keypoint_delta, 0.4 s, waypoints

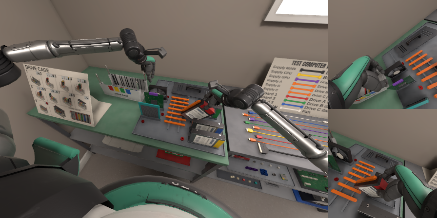R 198 410 361, -34 93 9, 26 0 97, 20, tips 14 28 124, 23 63 126, 7 64 125, -9 41 58, -21 39 53. L -68 328 481, 0 100 0, -26 0 -97, 9, tips 15 -30 124, 15 -64 126, 7 -43 74, -10 -40 66, -22 -39 60. Base. Head 17 49. Camera 562, -1 77 64, 100 1 0

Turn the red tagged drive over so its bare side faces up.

R426474520562514499554513470t503526491i498487496m499488495r499502498l500501499 L500500500499500495502500504t500500500i500500500m500500500r500500500l500500500 B500500500 E500499
